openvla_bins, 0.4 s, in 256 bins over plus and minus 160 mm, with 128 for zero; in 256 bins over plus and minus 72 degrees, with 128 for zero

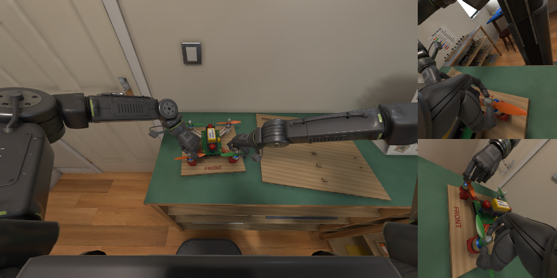R 115 59 571, 2 66 75, -74 -50 45, 13, tips 14 21 90, 16 57 92, 6 37 55, -8 34 48, -18 35 44. L -75 66 563, 0 64 76, -83 -43 36, 11, tips 13 -23 90, 17 -55 92, 6 -38 53, -8 -34 47, -18 -34 43. Base. Head 0 50. Camera 565, 0 -64 -77

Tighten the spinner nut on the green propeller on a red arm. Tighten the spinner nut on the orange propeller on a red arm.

127 126 129 129 97 91 38 128 128 128 127 127 128 128 128 131 127 128 131 128 127 131 127 128 129 128 99 93 40 129 127 127 126 128 128 128 128 132 128 129 132 128 128 130 128 128 128 128 128
